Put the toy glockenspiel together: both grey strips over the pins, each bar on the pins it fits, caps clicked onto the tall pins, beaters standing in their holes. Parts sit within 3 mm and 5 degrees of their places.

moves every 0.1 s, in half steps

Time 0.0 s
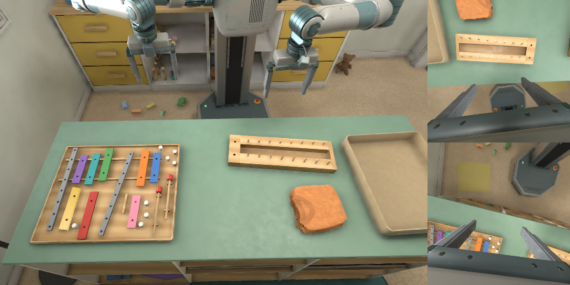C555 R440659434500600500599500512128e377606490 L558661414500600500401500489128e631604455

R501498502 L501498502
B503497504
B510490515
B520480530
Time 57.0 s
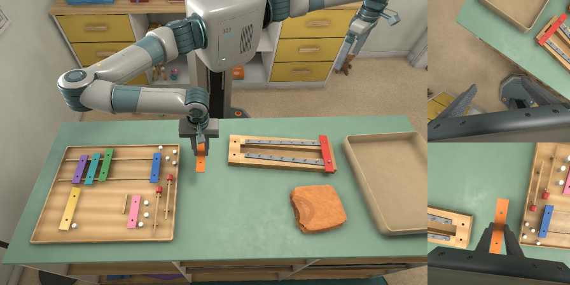C555 R484695373499600500400499501029e400623382 L628661462500600500427500432128e670619531

R642496513501504498500
R642496513e644472439
R642496513e648474448
R640496511498502499500e645474458
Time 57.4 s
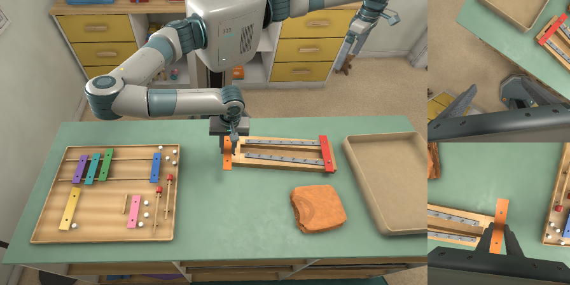C555 R509695375499600500400499503029e425619371 L628661462500600500427500432128e670619531

R640496511
R640496513
R640496513501502498500
R640496513501504498500
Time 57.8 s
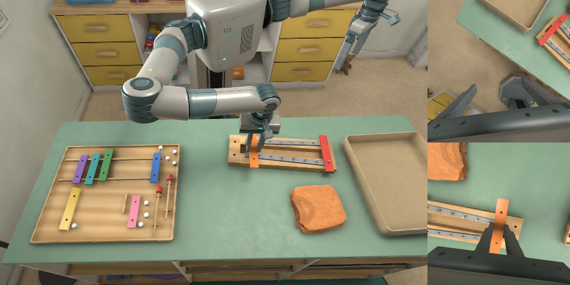C555 R534695377499600500400499504029e451616366 L629661462500600500427500432128e670619531

R640496513
R640496513e641498509
R640496513499502498500e639500517
R640496511e637500524
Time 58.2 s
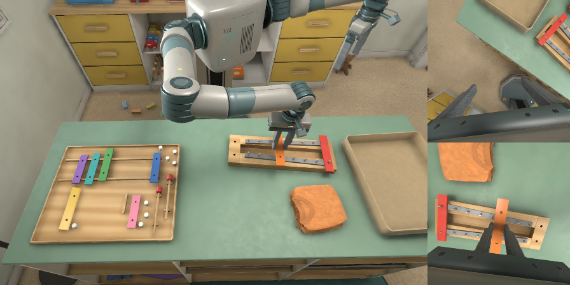C555 R555695379499600501400499506029e475616366 L629661462500600500427500432128e670619531

R640496511499502498500
R638498510499502498500
R632504511
R620514509499502498500
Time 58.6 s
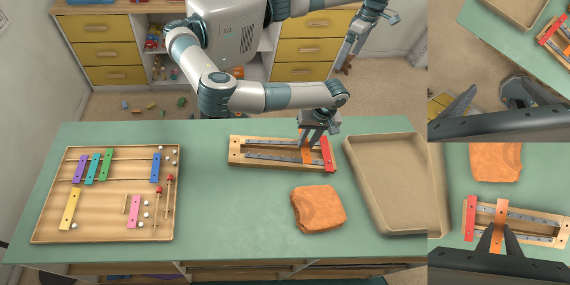C555 R582695381499600501400499507029e498617372 L629661462500600500427500432128e670619531

R584530505
R547538503
R515532500
R501516498
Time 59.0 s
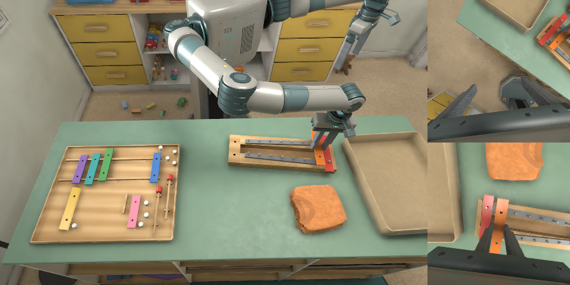C555 R594700382500600500400499508029e509622377 L629661462500600500427500432128e670619531

hold
hold
hold
hold
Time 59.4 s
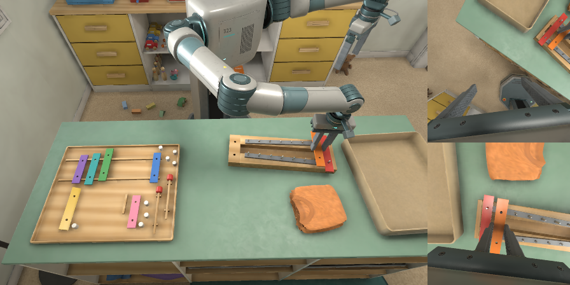C555 R594701381500600500400500508029e509622376 L629661462500600500427500432128e670619531

hold
R494498500
hold
hold
hold
